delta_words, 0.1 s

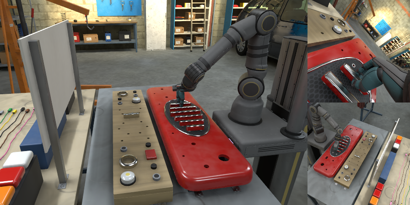R 125 438 965, -1 100 4, -20 -4 98, 8, tips 12 29 104, 17 49 105, 3 49 104. Base. Camera 1374, 0 41 91, 100 0 0

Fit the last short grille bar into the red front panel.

R right 1 down 10 tipaway 0 close 8t504530485i499479490m501490496
